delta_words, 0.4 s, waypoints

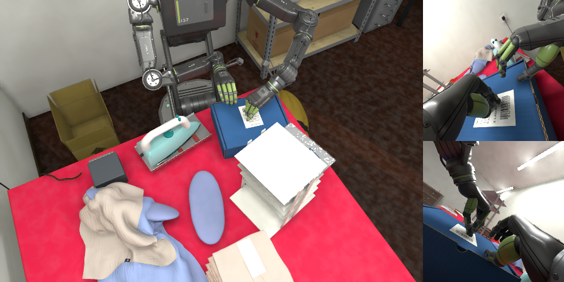R 72 1203 899, 20 56 -80, 14 -83 -55, 29, tips 15 25 124, 21 69 126, 4 69 125, -12 69 122, -28 72 109. L 138 1217 855, -27 95 -18, 79 32 53, 0, tips 13 -46 122, 22 -48 125, 4 -51 125, -12 -51 122, -28 -90 109. Base. Camera 1309, -1 86 51, 100 1 0

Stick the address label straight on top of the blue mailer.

R right 1 down 7 tipaway 0 open 20t502480501i500500500m500500500r500500500l500500500 L right 9 down 5 near 37 tipaway 0t503491497i499506498m500504498r500500500l500500500 B500500500
